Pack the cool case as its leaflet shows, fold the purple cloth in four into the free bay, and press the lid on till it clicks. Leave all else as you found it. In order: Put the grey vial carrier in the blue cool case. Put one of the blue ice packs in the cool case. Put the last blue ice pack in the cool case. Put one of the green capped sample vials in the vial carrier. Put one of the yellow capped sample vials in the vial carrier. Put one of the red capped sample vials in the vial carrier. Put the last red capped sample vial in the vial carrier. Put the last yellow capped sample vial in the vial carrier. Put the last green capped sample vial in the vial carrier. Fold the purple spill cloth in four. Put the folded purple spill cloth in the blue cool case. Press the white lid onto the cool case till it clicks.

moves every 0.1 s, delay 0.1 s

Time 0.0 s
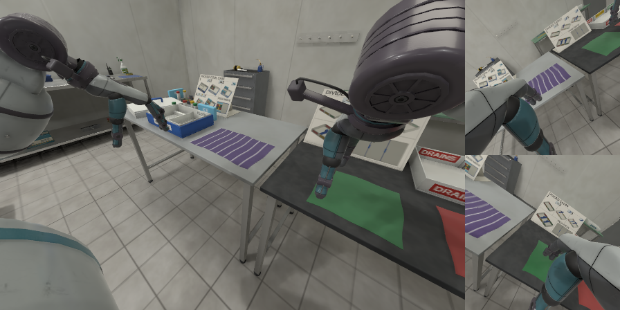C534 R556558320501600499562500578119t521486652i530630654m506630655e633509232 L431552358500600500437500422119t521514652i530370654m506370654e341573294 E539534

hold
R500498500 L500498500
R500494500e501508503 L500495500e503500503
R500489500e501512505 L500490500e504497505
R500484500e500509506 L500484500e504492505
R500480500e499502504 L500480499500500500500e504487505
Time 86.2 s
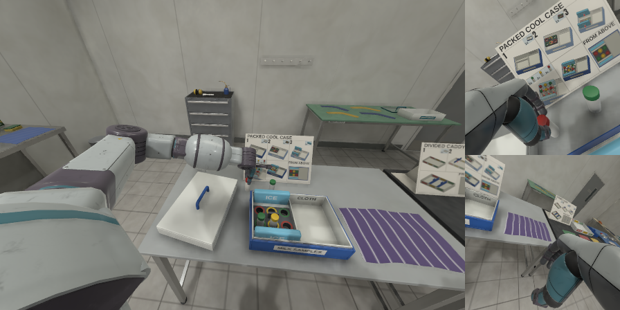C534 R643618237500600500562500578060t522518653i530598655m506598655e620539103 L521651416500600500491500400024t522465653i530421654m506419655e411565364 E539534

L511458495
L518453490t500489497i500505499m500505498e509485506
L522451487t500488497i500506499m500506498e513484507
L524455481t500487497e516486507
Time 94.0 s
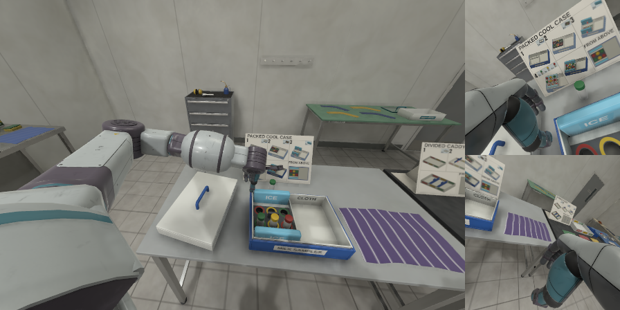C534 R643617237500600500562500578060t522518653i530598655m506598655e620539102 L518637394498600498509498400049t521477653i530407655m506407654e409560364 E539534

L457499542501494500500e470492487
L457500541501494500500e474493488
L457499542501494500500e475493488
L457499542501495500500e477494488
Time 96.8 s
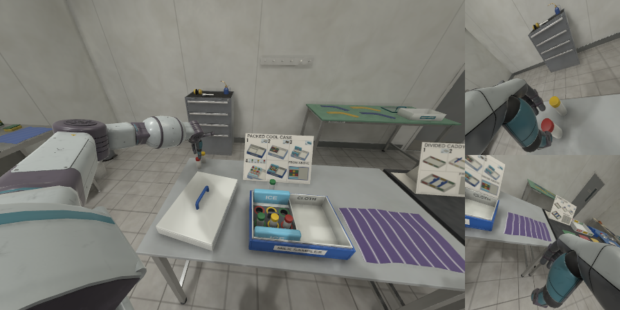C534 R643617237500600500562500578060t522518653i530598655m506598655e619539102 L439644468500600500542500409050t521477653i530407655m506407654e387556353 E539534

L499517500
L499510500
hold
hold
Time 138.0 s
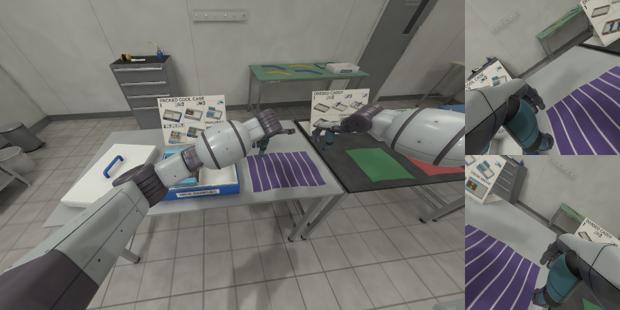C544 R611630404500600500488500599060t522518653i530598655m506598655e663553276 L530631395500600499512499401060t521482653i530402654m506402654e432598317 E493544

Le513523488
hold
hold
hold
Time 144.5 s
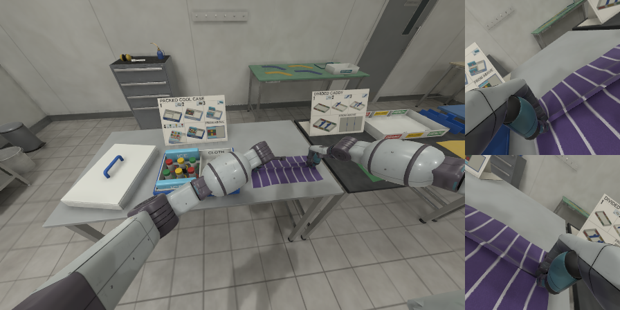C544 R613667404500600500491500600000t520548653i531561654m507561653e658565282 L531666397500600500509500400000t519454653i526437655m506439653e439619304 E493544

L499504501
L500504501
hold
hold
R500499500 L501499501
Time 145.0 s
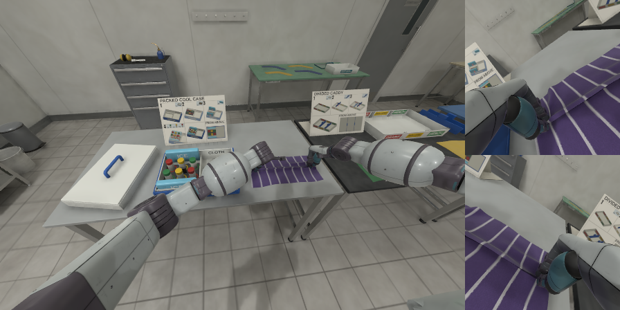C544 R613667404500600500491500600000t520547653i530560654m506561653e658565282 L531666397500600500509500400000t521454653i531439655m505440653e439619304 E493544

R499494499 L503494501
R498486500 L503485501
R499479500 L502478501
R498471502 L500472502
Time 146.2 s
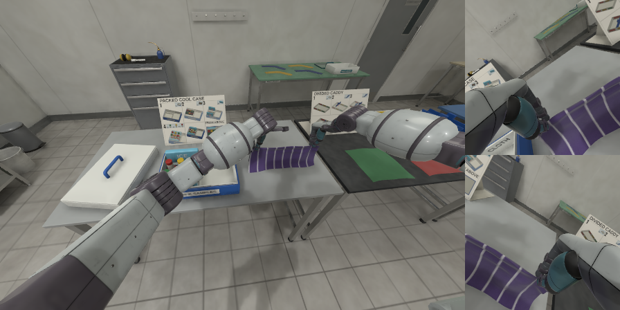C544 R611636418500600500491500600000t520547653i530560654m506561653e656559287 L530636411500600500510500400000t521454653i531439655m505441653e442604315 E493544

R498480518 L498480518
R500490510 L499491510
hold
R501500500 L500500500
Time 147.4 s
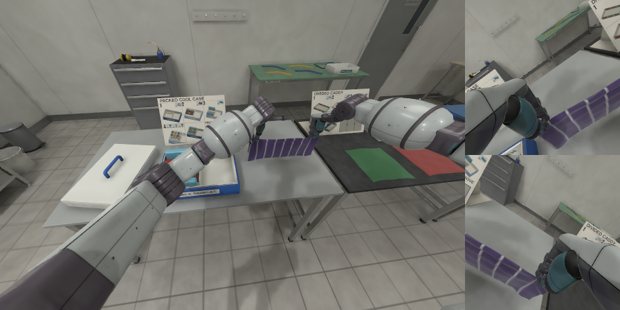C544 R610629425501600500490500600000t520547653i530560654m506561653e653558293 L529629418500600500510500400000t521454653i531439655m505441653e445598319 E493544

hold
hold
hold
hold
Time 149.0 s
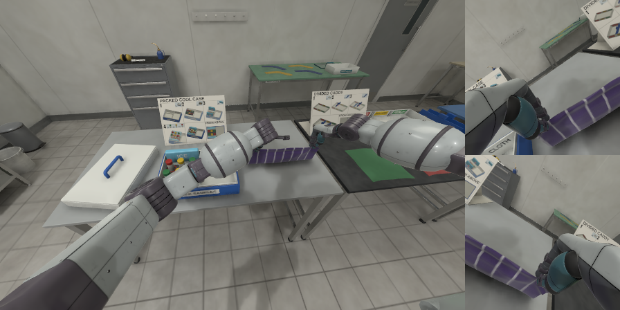C544 R611640414499599514491486599000t520547653i530560654m506561653e660559281 L530639406499599515509515401000t521454653i531439655m505441653e438608312 E493544

R502528470511500501500 L503528470510500501500e486523480
R502529469511500502500 L503529469510500501500e488523480
R502529470510500502500 L502530470510500501500e489523479
R503527471510500501500 L502528471510500501500e491521479
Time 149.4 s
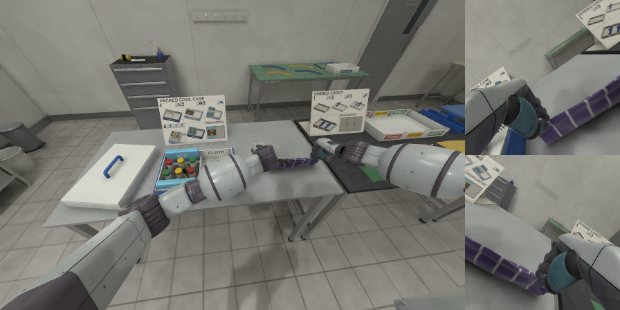C544 R612651402497596529491471595000t520547653i530560654m506561653e665560269 L531651395498596528508528404000t521454653i531439655m505441653e432618304 E493544

R503526472510500501500 L502526472510500501500e493520479
R502524473508500501500 L503524473508500500500e495518481
R502520476506500501500 L502520475506500500500e496515484
R502514480 L502514478e497511488
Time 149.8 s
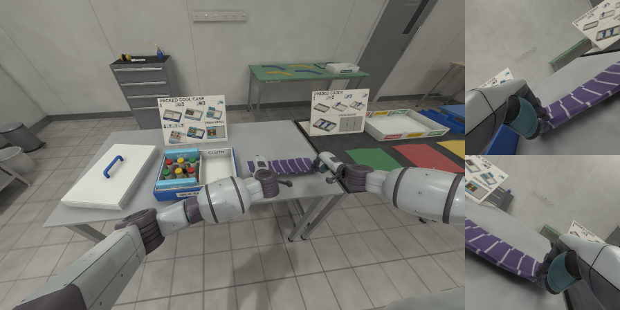C544 R613661391496592540492460591000t520547653i530560654m506561653e667563261 L532660384497591540508540409000t521453653i531439655m505441653e429626295 E493544

R502512481 L501512480501500501500e499509490
R501508486 L501508487e500505494
Le500502498
L501501498
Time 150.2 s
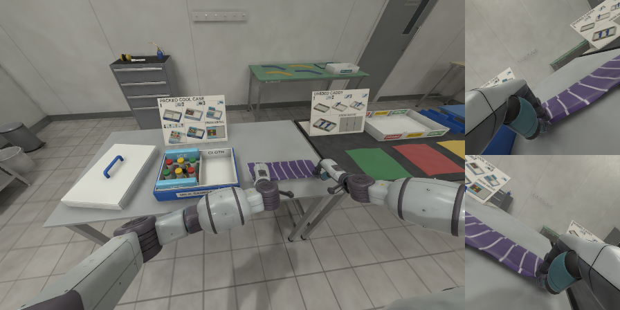C544 R613665385496591542492458590000t520547653i530560654m506561653e668563258 L533664378496591542508542410000t521453653i531439655m505441653e428630291 E493544

hold
L500500500
hold
hold
R500499500
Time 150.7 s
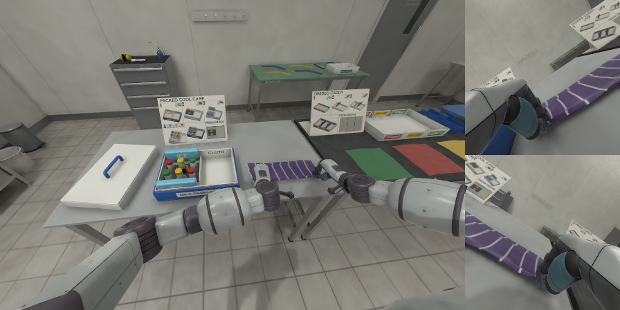C544 R613665385496591542492458590000t520547653i530560654m506561653e668562257 L533664377496591542508542410000t521453653i531439655m505441653e428630291 E493544

hold
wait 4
Rt505530487i498481491m501493496 Lt504470487i498520491m501506496
Rt504516494i499498499m500502499 Lt502483493i499505497m501497499
Rt502497499i499511501m500514501 Lt501502499i500490500m501486501
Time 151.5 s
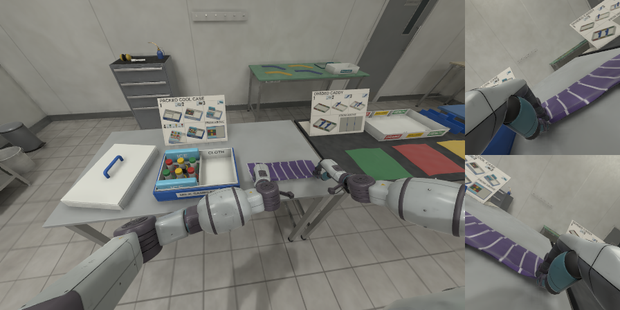C544 R613665385496591542492458591000t520547653i530560654m506561653e668562257 L533664377496591542508542410000t521453653i531439655m505441653e428630291 E493544

Rt502488500i500517501m500518501 Lt501511500i500483500m500485501
Rt502485501i500519500m500516501 Lt501515501i500481501m500483502
Rt500489501i500512499m500508501 Lt500511501i500488500m500490501
Rt500496500i500504499 Lt500505501i500497500
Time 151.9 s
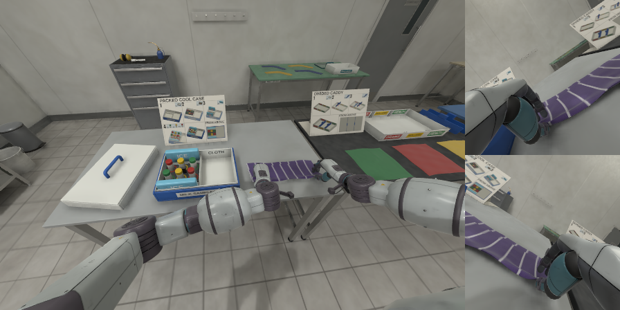C544 R613665385496591542492458590019t521538653i530577655m506579654e668562257 L533664377496591542508542410018t521461653i530422655m506424654e428630291 E493544

Lm500499500
R501498498m500499500 L500498498t500503501
R501493495501500500500t500500501 L501489494500499500500t500504501
R501488492 L501481491500501500500t500506501i500498500m500498500
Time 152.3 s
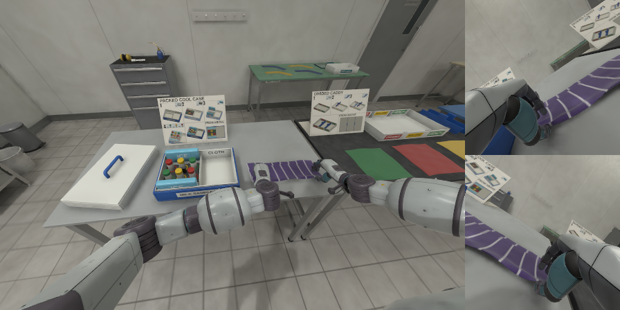C544 R613664384496591541492458591026t522535653i530581654m506581655e668562257 L533664377496591542508542410025t521464653i530419655m506419655e428630291 E493544

R501485490 L501475492499505501500t500506500i500495500m500495500e491490507
R501483490 L499476497498510502500t500507500i500492500m500492500e483484512
R501481491500498500500 L499476503496515503500t500508500i500490500m500490500
R500481491499495500500 L500479507495518504500t500510500i500489500m500489500
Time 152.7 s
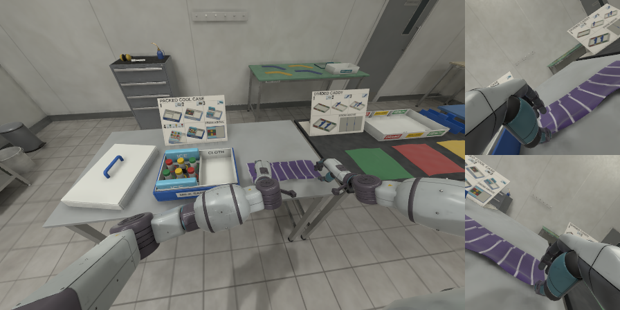C544 R614659381496590543492457590025t521535654i530581654m506581654e670557254 L533655374498591541501541409037t521471654i530414655m506414655e424627294 E493544

R502476491499492499500 L503478510495519504500t500511500i500489500m500489500
R501473490499491499500 L507481511495520503500t500511500i500489500m500489500e483471519
R500472488499491500500 L510485510495520503500t500511500i500489500m500489500e486470520
R497473485499491500500 L512488511495520503500t500508500m500492500
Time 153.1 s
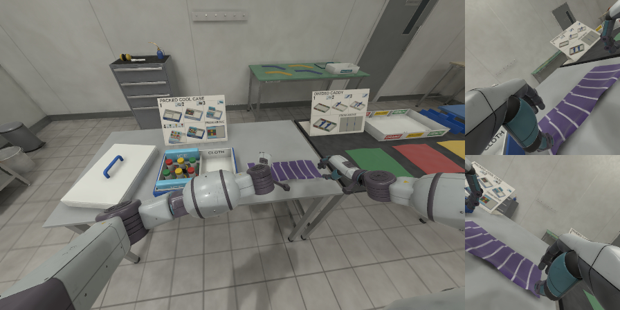C544 R615651377494591541485458589025t521535654i530581654m506581654e672547249 L534648376501593536479535409060t521482654i530402655m506401655e417617300 E493544

R494474483498490500500 L515491510495519503500
R491475480498489500500 L518492510495519503500
R489476477498488500500 L520493510495520503500
R487477474499488500500 L522494510495520503500
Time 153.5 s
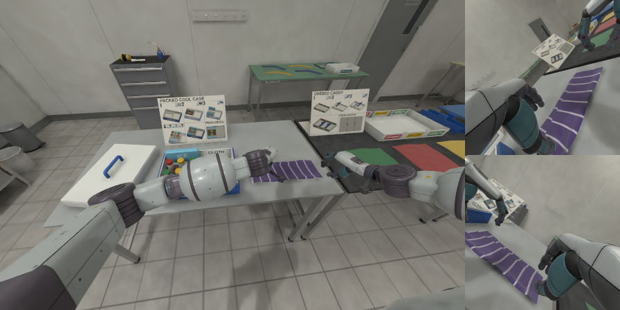C544 R612639370489592539471460587025t521535654i530581654m506581654e673536244 L540644381505596528451527417079t521492654i530393655m506392655e415607308 E493544

R486477474499489500500 L522494511495520503500e510467522
R486478474498489500500 L522494510495519503500
R485478473498488500500 L522494511495519504500
R485479473498488500500 L523495511494519504500
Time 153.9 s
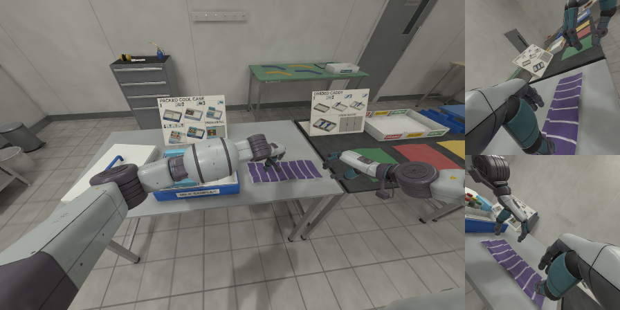C544 R607630360484592535458461582025t521535654i530581654m506581654e673528236 L549641384507598520429519432079t521492654i530393655m506392655e419594316 E493544

R485478474498489500500 L523494511495520503500
R485478474498489500500 L523493511495520503500
R485479475499489500500 L522495511495519503500
R486480476499489500500 L523494511495519503500
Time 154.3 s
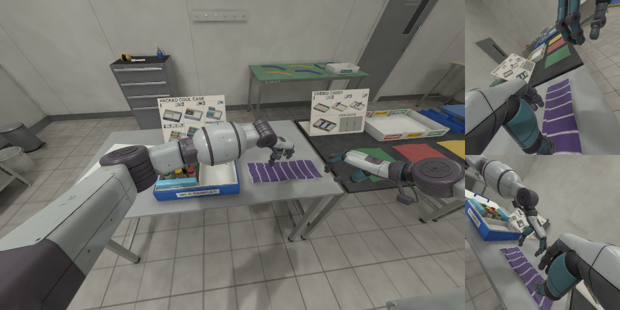C544 R601621349480593530445464575025t521535654i530581654m506581654e673525226 L558640388505599512412510453079t521492654i530393655m506392655e429583324 E493544

R488483479498490500500 L523495510495519503500
R491485483498492500500 L523494510495519504500e545488507
R492488487499494500500 L521495509496518504500e547483506
R495492491499496500500 L518495508497515503500e540482504
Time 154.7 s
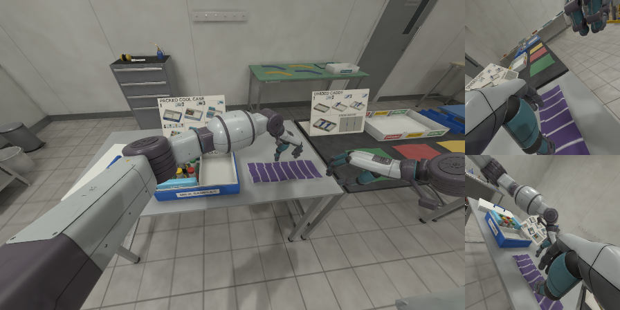C544 R596614340477594526435465568025t521535654i530581654m506581654e672523219 L567637392503600503403503477079t521492654i530393655m506392655e445578327 E493544

L510497504e524488502
R499500498 Le508496501
L499501500500500500500
hold
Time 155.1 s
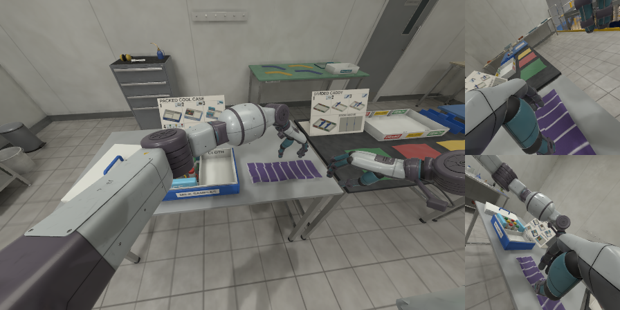C544 R594612337476594524433466566025t521535654i530581654m506581654e672522217 L571637394500600500400500490079t521492654i530392655m506392655e456573328 E493544

hold
L500500500
hold
hold
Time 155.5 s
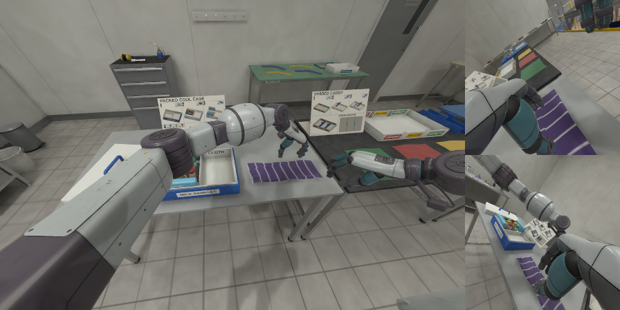C544 R594612337476594524433466566025t521535654i530581654m506581654e672522217 L571636394500600500400500491079t521492654i530392655m506392655e456573328 E493544

hold
hold
hold
R499500501 L500499500
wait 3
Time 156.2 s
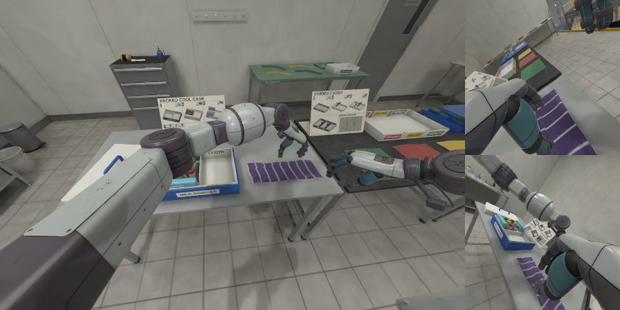C544 R594612338476594524433466566025t521535654i530581654m506581654e672522218 L571636394500600500400500491079t521492654i530392655m506392655e456573328 E493544

L498512501
L497524502500499500500
R500500500 L495537502
L495538503500499500500
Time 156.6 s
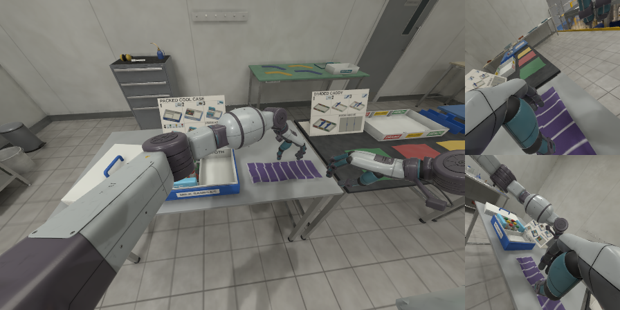C544 R594612337476594524433466566025t521535654i530581654m506581654e672522218 L571642395500600500401500490079t521492654i530392655m506392655e456576328 E493544

L495537502500499500500e504516495
L497531501
L498525500
L499524500
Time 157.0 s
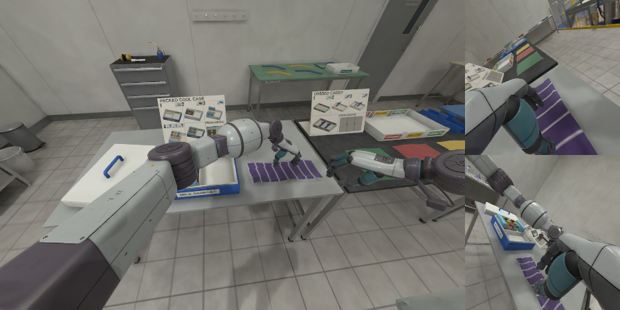C544 R594612337476594524433466566025t521535654i530581654m506581654e672522217 L569656395500600500401500489079t521492654i530392655m506392655e458582325 E493544

L500522500
L500519500
L500511500
hold
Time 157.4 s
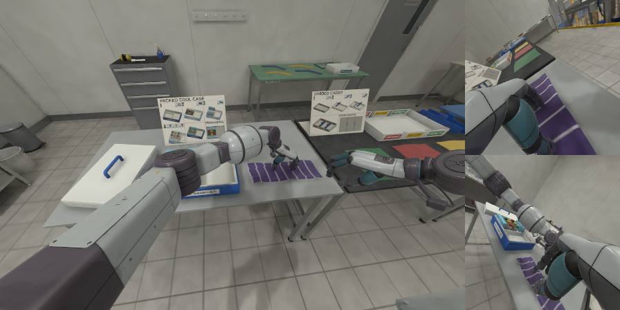C544 R594612337476594524433466566025t521535654i530581654m506581654e672522217 L569665395500600500401500489079t521492654i530392655m506392655e460587323 E493544

L500500500
L500500500
hold
L500501500
L500503500
L500504500
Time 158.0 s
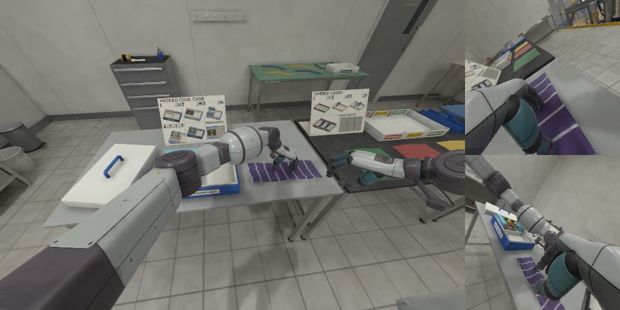C544 R594612337476594524433466566025t521535654i530581654m506581654e672522217 L569665395500600500401500489079t521492654i530392655m506392655e461588323 E493544

L500504500
L500504500
L500505500t500499500i500501500m500501500
Lt501494500i500504500m500503500
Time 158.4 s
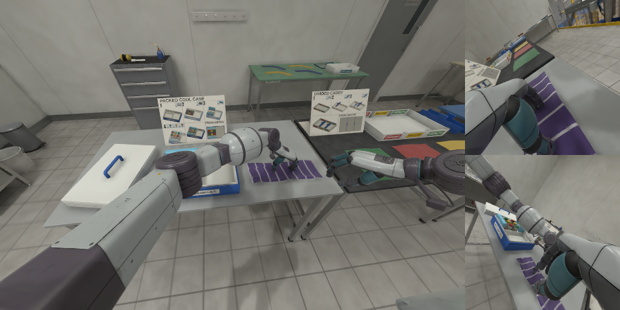C544 R594612337476594524433466566025t521535654i530581654m506581654e672522218 L569666395500600500401500489080t521492654i530393655m506392655e461589323 E493544

Lt501489500i500507500m500505500
hold
Lm500504500
Lt500496500i500504500m500504500
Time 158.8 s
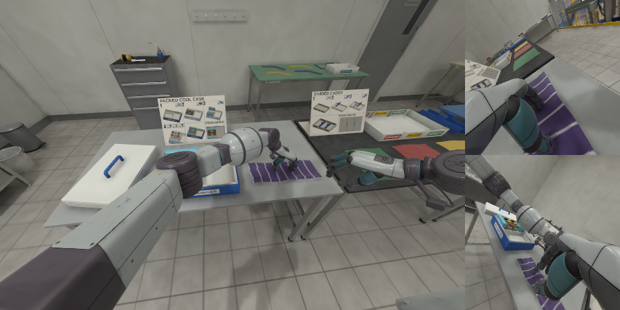C544 R594612338476594524433466566025t521535654i530581654m506581654e672522218 L569666395500600500401500489069t521486654i530397655m506396655e462589323 E493544

hold
Lt500499500m500503500
hold
Li500501500
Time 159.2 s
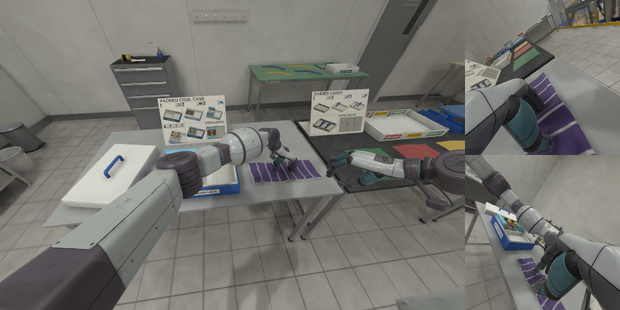C544 R594612337476594524433466566025t521535654i530581654m506581654e672522218 L569666395500600500401500489065t521485654i530400655m506400655e462589323 E493544

Lt501494499i500504499m500503499
Lt501483498i500511499m500506499
L500504500t502471495i500519497m500510498
Lt503469494i500521497m500512498
Lt502476494i500518496m500513498
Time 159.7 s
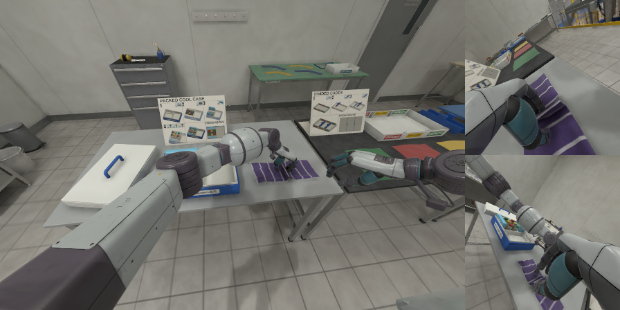C544 R594612337476594524433466566025t521535654i530581654m506581654e672522218 L569667395500600500401500489032t522464651i530414653m506409653e462589323 E493544

Lt501485496i500513498m500512499
L499502500t500491497i500510498m500510499
Lt500493498i500509498m500508499
Lt501491497i500510497m500507499
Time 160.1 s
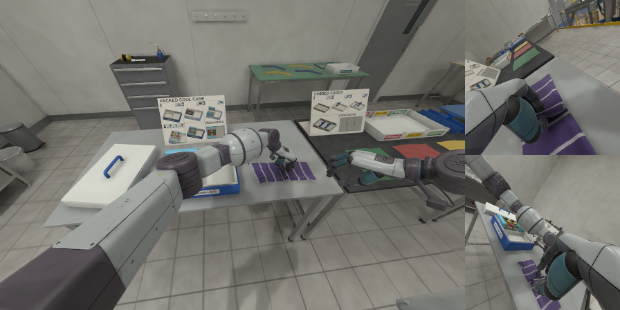C544 R594611337476594524433466566025t521535654i530581654m506581654e672522217 L569667395500600500401500489002t524447647i530427651m506422651e461589322 E493544

Lt501489497i500512497m500506500
Lt501488496m500506499
Lt500487496i499514496m500507499
Lt500485495i499515495m500507498
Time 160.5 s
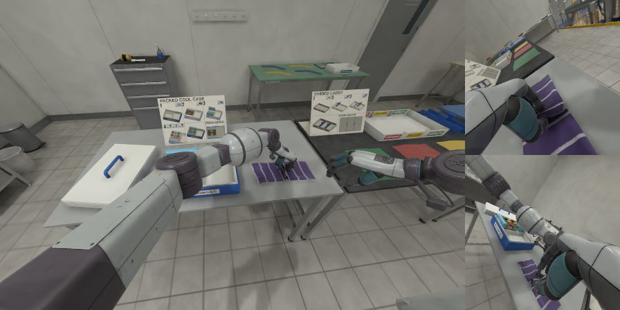C544 R594612337476594524433466566025t521535654i530581654m506581654e672522218 L569667395500600500401501489000t524448648i530428652m506427652e461589322 E493544

Lt501484494i499516495m500507498
Lt501483493i500517494m501508497
hold
Lt501482493i500518493
Lm500507497
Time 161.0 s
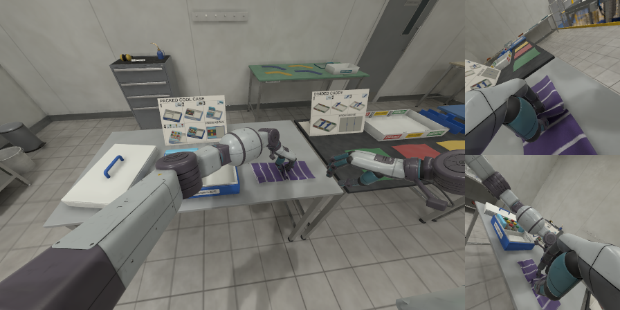C544 R594612337476594524433466566025t521535654i530581654m506581654e672522218 L569667395501600500401501489000t524448649i530428653m506430653e461589322 E493544

hold
Lt501481492m500508497
L500497500
L500488500
L501477500i499519493
L500468500t501480492
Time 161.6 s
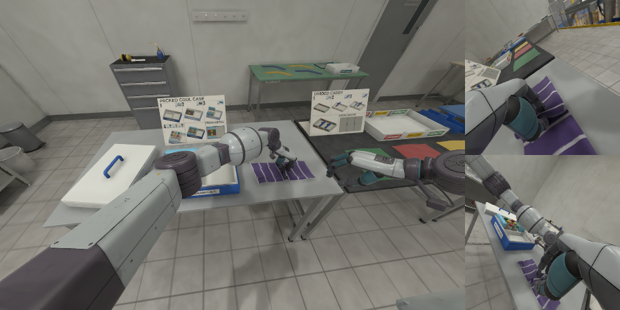C544 R594612337476594524433466566025t521535654i530581654m506581654e672522217 L569665395500600500401500489000t524448649i531428654m506431653e460588323 E493544

L500465499
L500463500i498519492m500508497e492479508
L500462500499499500500i498520492e492477508
L500461501499496501500t501479491m501508497e490477508
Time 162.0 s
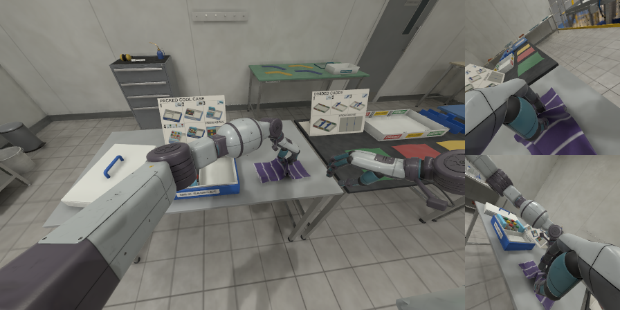C544 R594611337476594524433466566025t521535654i530581654m506581654e672522217 L569651395500600500401500489000t524448650i530428654m506431653e457582326 E493544

L500460500499493500500i500521492e487478508
L500455500500488500500
L500449501500484500500t502478491m500508496
L499448500500483500500
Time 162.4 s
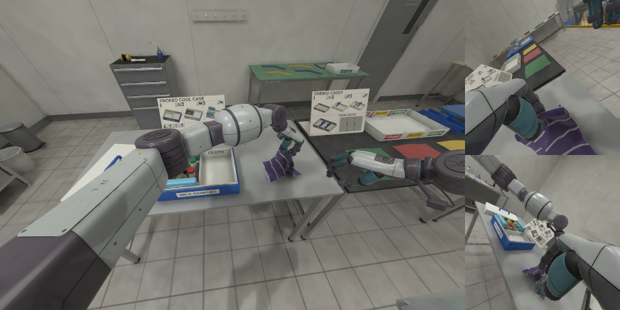C544 R594612337476594524433466566025t521535654i530581654m506581654e672522217 L569637395500600500402500482000t523449650i529428655m506432653e451572329 E493544

L496450500499482500500i500521491e484464506
L489453502500481500500t502477490e480463505
L481456504500481500500e476465503
L473465504500481500500
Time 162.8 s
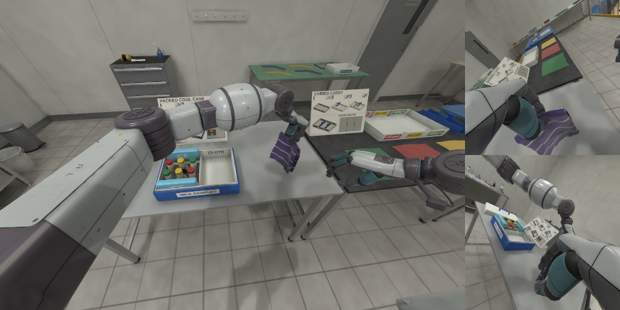C544 R594612338476594524433466566025t521535654i530581654m506581654e672522217 L567614396500600500411500455000t523448650i528428655m505432653e444558331 E493544

L467470505500480500500
L460477506500480500500
L456482507499481500500e465483496
L452488508499482500500e464486495
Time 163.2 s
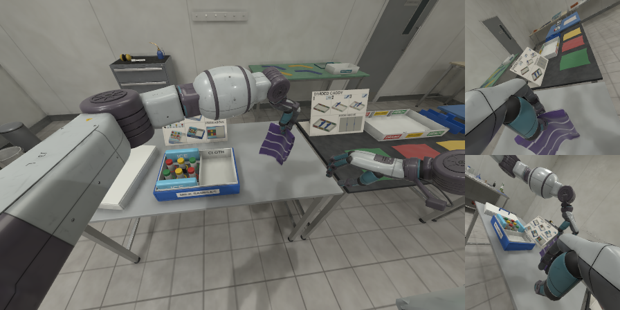C544 R594612338476594524433466566025t521535654i530581654m506581654e672522218 L554601398500600500426500433000t523448650i527428655m505432653e432548331 E493544

L451490508500482501500e464488493
L450493508500482501500e465492492
L450494508500483501500e467492491
L449496508499483500500e468493490
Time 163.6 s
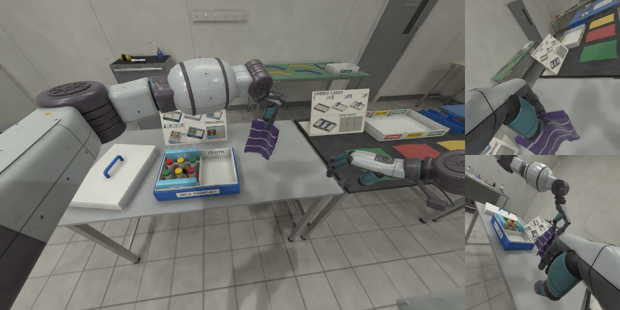C544 R594612337476594524433466566025t521535654i530581654m506581654e672522217 L537597400500600500443500418000t523448650i527428655m505432653e417543328 E493544

L450496508500483501500
L451497508500483501500
L453499506500484501500
L454500507499484501500e475496489
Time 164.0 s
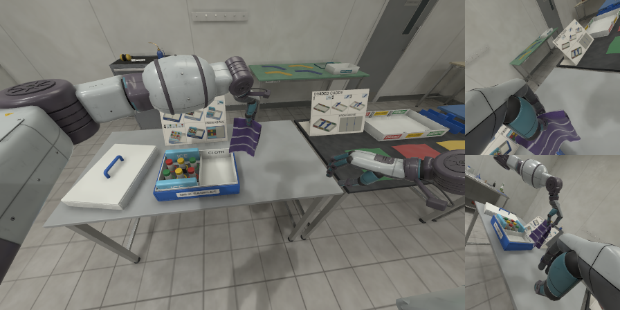C544 R594612338476594524433466566025t521535654i530581654m506581654e672522217 L514595403500600500467500406000t522448650i527428655m505432653e404542324 E493544

L455500507500484501500e477495490
L454501508500484501500e478496489
L454503506500485501500e478500489
L454501507500485500500e480498489
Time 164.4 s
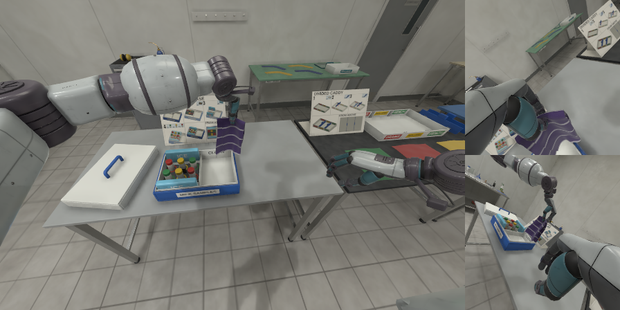C544 R594612337476594524433466566025t521535654i530581654m506581654e672522217 L496595406500600500489500401000t522448650i527428655m505432653e394541319 E493544

L457504506499485500500e482500490
L464503506500488501500e487499492
L475501505500492501500
L487501502500495501500
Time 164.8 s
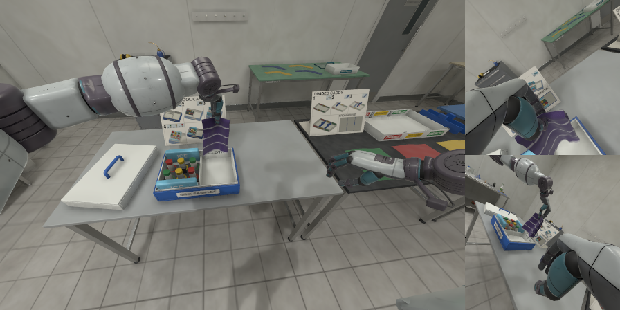C544 R594612337476594524433466566025t521535654i530581654m506581654e672522217 L479596408500600500508499400000t522448650i527428655m505432653e387541315 E493544

hold
hold
hold
hold
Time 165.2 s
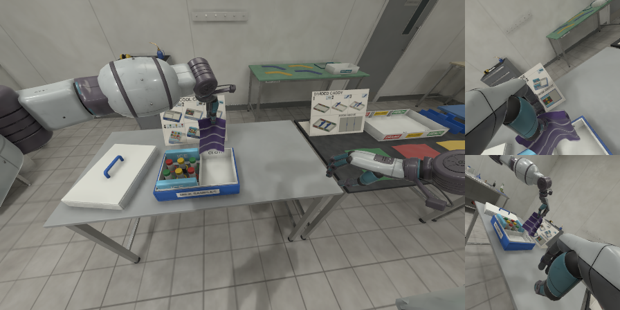C544 R594612338476594524433466566025t521535654i530581654m506581654e672522218 L475597409500600500513500401000t522448650i527428655m505432653e385541314 E493544

hold
hold
hold
hold
